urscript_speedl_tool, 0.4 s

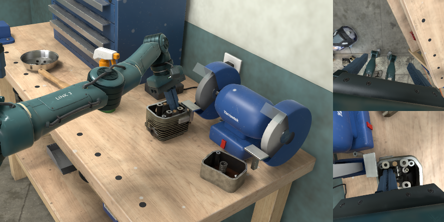R 71 635 1072, 34 93 -13, -74 18 -65, 3. L -470 498 975, 0 100 0, 99 0 -15, 110. Camera 725, 4 52 85, 100 -7 0

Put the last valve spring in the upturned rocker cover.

speedl(in_tool([0.000, -0.001, 0.001, 0.02, 0.00, 0.01]), a=5) # right
rq_move(230) # right
speedl(in_tool([0.000, 0.000, 0.000, 0.00, 0.00, 0.00]), a=5) # left
rq_move(0) # left
